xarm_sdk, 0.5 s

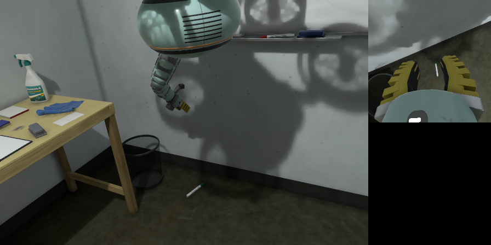R 529 -38 573, 32 -53 -78, -86 -51 -1, 39. Camera -1059 260 1273, 88 -16 -44, -24 -96 -13
arm.set_servo_cartesian([529.3, -38.3, 573.2, -179.6, -38.5, -59.8])
arm.set_gripper_position(376)

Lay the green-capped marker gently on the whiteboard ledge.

arm.set_servo_cartesian([529.2, -38.3, 524.6, -179.6, -38.4, -59.8])
arm.set_gripper_position(361)
